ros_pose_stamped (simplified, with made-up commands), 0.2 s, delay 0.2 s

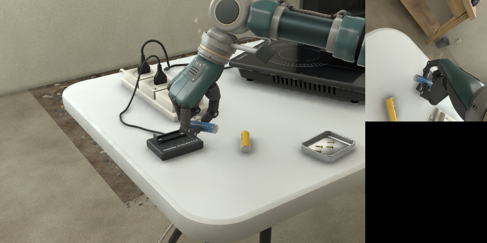R 610 -499 61, 1 -25 -97, 66 73 -18, 4, tips 17 32 107, 26 57 109, 6 45 62, -10 43 56, -22 42 50. Camera 430 274 467, 23 -87 -44, -97 -24 -4
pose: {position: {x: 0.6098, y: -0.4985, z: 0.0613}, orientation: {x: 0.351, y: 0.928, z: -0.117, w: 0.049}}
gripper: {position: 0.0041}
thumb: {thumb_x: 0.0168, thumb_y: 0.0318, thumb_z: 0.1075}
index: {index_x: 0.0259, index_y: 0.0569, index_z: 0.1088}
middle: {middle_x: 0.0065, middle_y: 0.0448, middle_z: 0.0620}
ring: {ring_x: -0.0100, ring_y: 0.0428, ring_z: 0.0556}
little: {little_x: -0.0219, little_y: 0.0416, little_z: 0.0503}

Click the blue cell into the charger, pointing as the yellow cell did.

pose: {position: {x: 0.6202, y: -0.5080, z: 0.0646}, orientation: {x: 0.496, y: 0.861, z: -0.106, w: 0.040}}
gripper: {position: 0.0000}
thumb: {thumb_x: 0.0188, thumb_y: 0.0378, thumb_z: 0.1025}
index: {index_x: 0.0212, index_y: 0.0457, index_z: 0.1011}
middle: {middle_x: 0.0065, middle_y: 0.0446, middle_z: 0.0622}
ring: {ring_x: -0.0106, ring_y: 0.0423, ring_z: 0.0552}
little: {little_x: -0.0214, little_y: 0.0412, little_z: 0.0509}
